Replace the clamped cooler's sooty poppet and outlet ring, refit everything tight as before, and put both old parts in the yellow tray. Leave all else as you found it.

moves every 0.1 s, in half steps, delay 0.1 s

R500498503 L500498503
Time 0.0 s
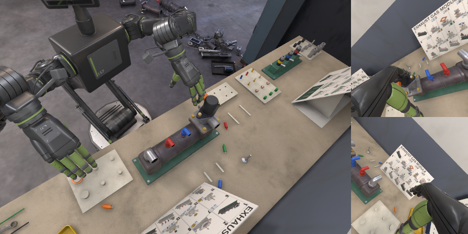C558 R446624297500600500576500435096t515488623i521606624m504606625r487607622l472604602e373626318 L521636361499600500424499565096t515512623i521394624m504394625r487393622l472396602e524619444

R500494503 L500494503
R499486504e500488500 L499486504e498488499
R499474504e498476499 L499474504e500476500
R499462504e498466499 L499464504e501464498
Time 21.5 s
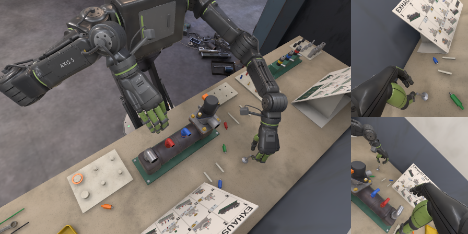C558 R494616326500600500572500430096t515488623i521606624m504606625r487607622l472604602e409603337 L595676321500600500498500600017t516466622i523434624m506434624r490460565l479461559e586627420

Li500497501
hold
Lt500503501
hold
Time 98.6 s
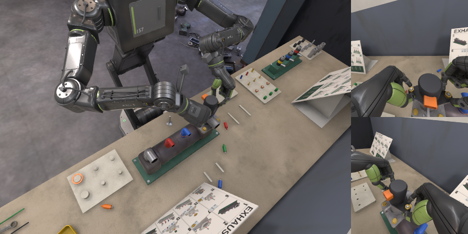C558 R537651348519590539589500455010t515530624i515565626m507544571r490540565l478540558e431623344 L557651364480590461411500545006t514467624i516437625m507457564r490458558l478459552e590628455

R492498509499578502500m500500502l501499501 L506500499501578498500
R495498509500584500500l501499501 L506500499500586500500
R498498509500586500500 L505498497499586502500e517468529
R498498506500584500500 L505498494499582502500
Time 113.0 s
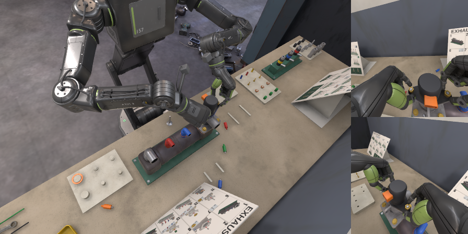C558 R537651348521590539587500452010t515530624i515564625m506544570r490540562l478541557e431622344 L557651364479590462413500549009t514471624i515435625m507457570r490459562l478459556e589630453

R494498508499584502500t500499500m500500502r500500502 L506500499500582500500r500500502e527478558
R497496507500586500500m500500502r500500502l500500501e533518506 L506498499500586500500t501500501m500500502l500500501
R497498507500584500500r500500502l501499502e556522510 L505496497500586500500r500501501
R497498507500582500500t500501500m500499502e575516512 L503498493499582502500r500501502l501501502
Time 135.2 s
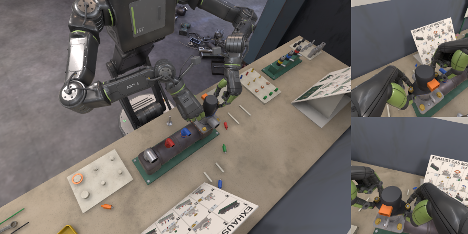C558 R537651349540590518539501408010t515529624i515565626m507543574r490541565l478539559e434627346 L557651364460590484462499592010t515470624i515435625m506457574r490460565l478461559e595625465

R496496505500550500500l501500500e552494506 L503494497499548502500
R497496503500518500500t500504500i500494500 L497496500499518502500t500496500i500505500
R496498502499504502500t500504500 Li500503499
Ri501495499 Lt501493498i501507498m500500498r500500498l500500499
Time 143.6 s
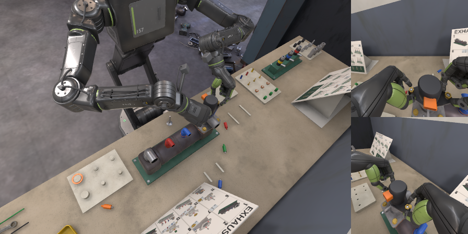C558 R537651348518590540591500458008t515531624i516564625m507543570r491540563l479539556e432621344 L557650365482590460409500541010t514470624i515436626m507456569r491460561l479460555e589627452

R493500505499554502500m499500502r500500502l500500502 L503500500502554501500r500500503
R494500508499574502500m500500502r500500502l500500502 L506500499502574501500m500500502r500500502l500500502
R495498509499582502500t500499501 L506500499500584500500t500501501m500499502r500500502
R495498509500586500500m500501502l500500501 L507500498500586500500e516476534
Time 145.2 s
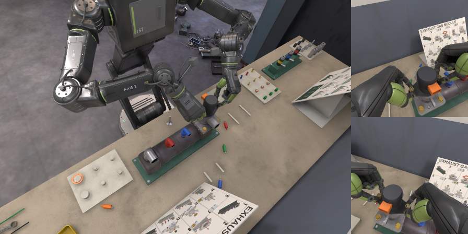C558 R537651349530590531571501429001t515536624i516560625m506544569r490540561l479540555e430622344 L557651365468590470430499571002t515465624i516440625m506456571r490460563l479461556e593628461

R505498497500426497500t500505498i501495498 L493494505498424499500t501496499i501506498l500500498e473500432
R504496498500454497500t500502499i500498499m500500501r500501500l501500500 L495494503498452499500t500498500i500502500m500500501r500500501l500501500e482494452
R500496503500482497500t500499500i500501500r500500502l500499501 Lt500500499i500499500l500501501
Rt500498500i499504500 Lt501502500i500496500l500500502
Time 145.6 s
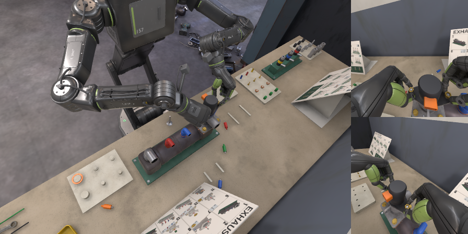C558 R537651348518590540591500459003t515534624i516560625m507544569r490541560l479540554e432620344 L557651364482590459409500542004t514467624i516440625m506456570r490460562l479461555e589628453

Rt500496500i499505500 Lt501503500i500496500r500500501
hold
Rt500497500m500500502r500500502l501500502 Lm500500501r500500501l501500501
Rt500498500m500499503l501500503 L499498502500498500500t500502500i499499500m500500502r500500502l500500502
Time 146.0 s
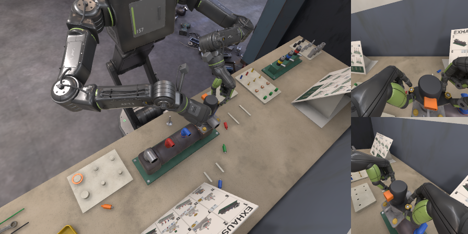C558 R537650348518590540591500459009t515530624i515564625m507544570r490540562l478539555e431620344 L557650365482590460409500542008t515469624i516437625m506456571r490460563l479461557e589628453

R499498502500504500500m500499503r500500502l500500504 L499498502500502500500i499499500
R496500505500528503500m500500502r500500502l500500502e493508502 L502500501502530501500m500500502r500500502
R495500506500558503500m500500502r500500502l500500502e492528507 L503500500503560500500i500499500l500500501
R495498509499576502500r500500502e502538510 L506500499501576498500m500501501
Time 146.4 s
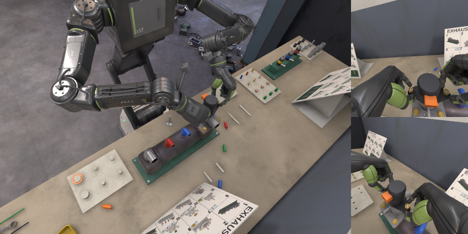C558 R537651348523590537584501446010t515529624i515565625m507543573r490540564l479539559e431621344 L557651364476590464416499555010t514471624i515436625m506456573r490460565l478461559e590628455

R495498509499584502500e522530508 L506498499500584500500
R497496507498586499500 L505498497499586502500
R497498507498584499500 L505498494499584502500
R498496506499574502500t500505500i500496500e572498507 L505496494499574502500t500495500i500504500e500486487
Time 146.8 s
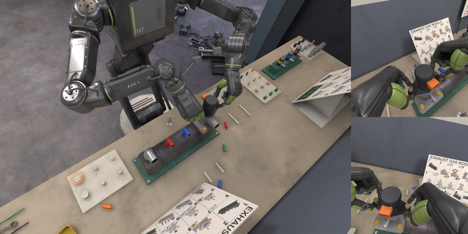C558 R537651349542590513529500404010t515529624i515565625m507543574r490540566l479539560e438628346 L557651364458590489472499596010t515471624i515435625m506457574r490460566l478461559e595624464

R499498504499544502500 L501494496499542502500
L497496500497514500500i500505500
R495498503500502500500t500503500i500496500 Lt500499499i500502499
Rt500503499i500497499l500500499 Lt501495498i501505498m500500498r500500498l501499498
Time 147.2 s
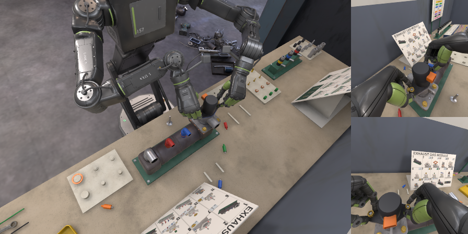C558 R537651349544590504510500400004t515534624i515561625m507543574r490540566l479539560e444627347 L558651364456590496490500600004t514467624i515440625m506457574r490460566l478461559e595622463

Rt501507498i501494498m500500497r500500497l500500497 Lm500500497r500500497
R500498500500492500500l501500497 L499498502501492498500t501497499i500503499m500500497l501500497
R501498498500462500500i501494498m500500497r500500497 L499498504501462498500m500500497r500500497l500500498e501506508
R501500496502434501500m500500497r500500497l501501498 L497498507500434500500t501497500m500500497r500500497l500500498
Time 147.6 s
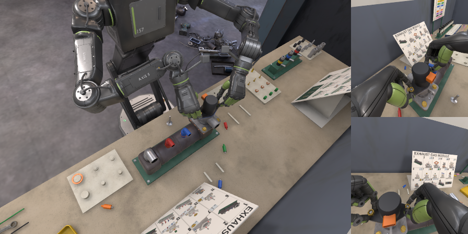C558 R537651349543590507516500401001t515536624i516560625m507543571r490540563l479539557e443627347 L558651364457590494484500599003t515467623i516441624m506456571r490460563l479461557e595622463

R499498494502420501500m500500497l500500498e436480490 L494496508500420500500t501496499m500500497l500499498
R501498496501414498500i501495499m500500497r500500497l500500498 L494496508500414500500t501495499i501504499m500500497r500499498l500499498
R504498495500416497500m500500497l500500498e474476494 L493496505497416500500i501506499m500500497l500499498
R505496497500420497500 L493498505497420500500t500496499i501505499r500499498
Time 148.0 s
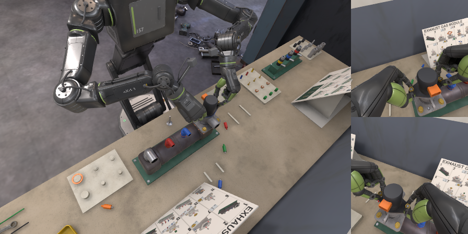C558 R537651349531590531569501428001t515536624i516560625m507544568r491540560l479540554e431624345 L557651365468590470431500572002t515465623i516440625m507456567r490459560l479460554e594624463

R504496498500434497500m500500497r499501498l500501498 L493496505500434500500m500499498
R502496501500464497500 L495496503500464500500t500495499i500505499r499499498l500500499
L497498503
Rm500501499r500502499l500501500
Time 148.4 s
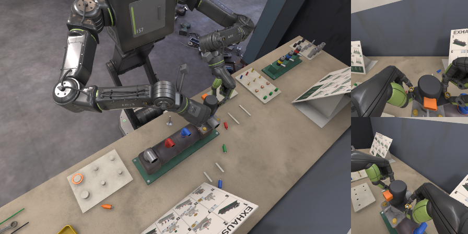C558 R537651348518590540591500459002t515535624i516559625m507544565r490541558l479541552e432622344 L557650364482590460409500542003t515466624i516441625m507455565r490458558l478459553e590627453

Lt501494499i501506498
R500498503
hold
R500500503 L500500500
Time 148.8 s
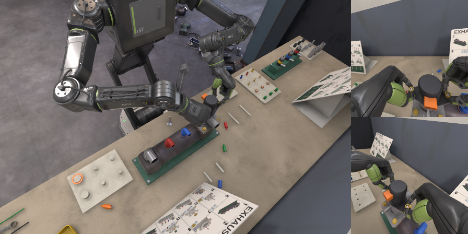C558 R537650348518590540591500459002t515535624i516559625m507545564r490543557l478541552e432622344 L557650365482590460409500542002t515465624i516441625m507455565r490458558l478459552e589627453

hold
hold
hold
Rt501504499i500497499 Lt500496499i501504499
Rt500501500i500499500 Lt500499500i500501500
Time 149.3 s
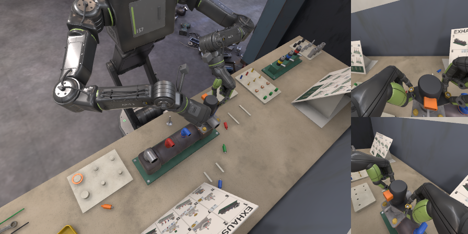C558 R537651348518590540591500459002t515535624i516559625m507545564r490543557l478541552e432622344 L557651365482590460409500542002t515465624i516441625m507455565r490458558l478459552e589627453

Rt500498500i500502500 L499498502t500502500i500498500
Rt500496500i500504500 Lt500504500i499496500
Lt500504500
Rt500497500i500502500 Lm500500501r500500501l500500501
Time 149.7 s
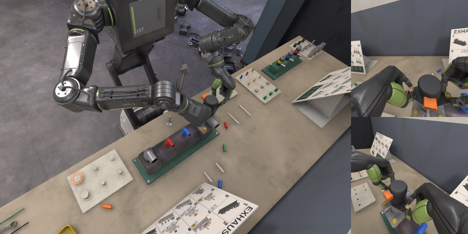C558 R537651348518590540591500459007t515532624i516563625m507545564r490543557l478541552e432622344 L557651364482590460409500542008t515469624i515438625m507455565r490458558l478459552e589627453

Rt500498500m500498503r500498504l501498503 Lt501502500i500498500m500500502r500502503l500500503
Rt500498500i499501500m500498505r500499504l500499503 Lm500503505r501503504l500501503
R499498502500512500500m499499507r500500504 L500498503500510500500t500501500m500502505r500501505l500500503
R496500502500542503500r500500503l500500502e489506501 L503498500500540500500m500500503r500500504
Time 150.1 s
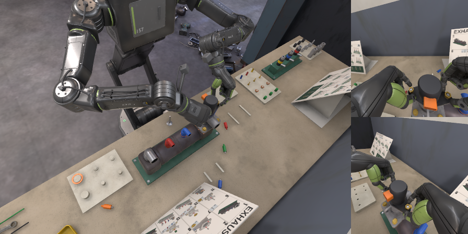C558 R537651348519590540591500457009t515530624i515564625m507543568r490541561l478540555e432622344 L557651364481590460410500543009t515471624i515436625m507457568r490461561l478460555e589627453

R493500505500566503500m499501504 L506500499503568500500m500500502r500499503l501500502
R492498509499580502500m500500502r500500502l500500502 L506500499503580500500m500500502r500500502l500500502
R495496509498586499500m500500502r500500502 L505498497500586500500r500500502e519480541
R497498507498584499500m500500502l500500502 L504498495499584502500m499500502l500500501e514472521
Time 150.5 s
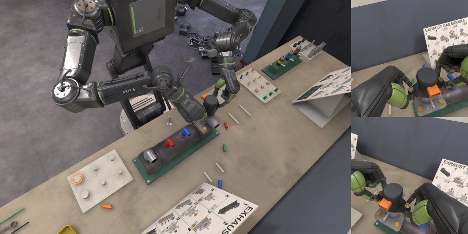C558 R537651349537590523552500414010t515529624i515565625m506543572r490541564l478540557e432624345 L557651364463590479449499586010t515471624i515435625m507457572r490460565l478460558e595624464

R498498506500580500500m500501502 L505496494499580502500l501501502
R498496506500564500500t500504500i500496500r500499502l501499502 L504496495499562502500t500495500i500504500m500499502
R499498504499532502500 L500496497497532500500
Rt500504500i500496500r500499501 Lt500495500i500505500
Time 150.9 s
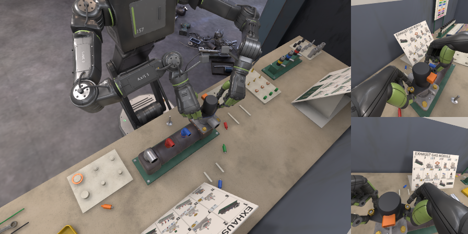C558 R537651349544590504510500401006t515532624i515562625m506544574r490540566l479539560e444626346 L558651364456590496490500600006t515468624i515438625m506457574r490460566l479461560e595621463

Ri500498500 Lt500498499i500502499
R496498502500500500500t501503499i501496499m500500499r500500499l500500499 Lt501494498i501505498m500500498r500499498l500500498
Rt501506498i501493498m500500497r500500497l500500497 Lt501494498i501505498m500500497r500500497
R500498500500486500500l501500497 L497498503500484500500m500500497r500500497l501500497
